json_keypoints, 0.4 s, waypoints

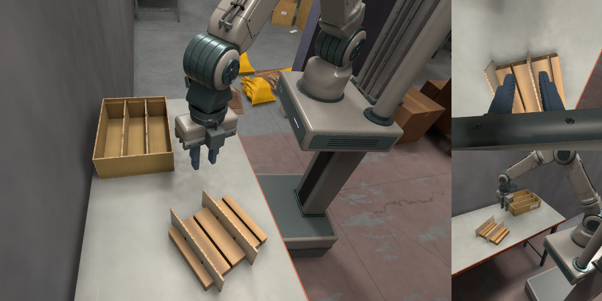R 472 358 176, 1 -1 -100, -91 -43 -1, 30. Base. Camera 500 728 576, -14 -70 -70, -99 9 11
{"arm": {"points": [470.4, 358.5, 295.8, 494.3, 368.3, 176.0, 449.0, 347.1, 175.6]}, "base": [0.0, 0.0, 0.000]}

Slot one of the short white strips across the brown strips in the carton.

{"arm": {"points": [383.5, 489.0, 281.1, 405.5, 502.2, 161.3, 364.1, 474.2, 161.0]}}
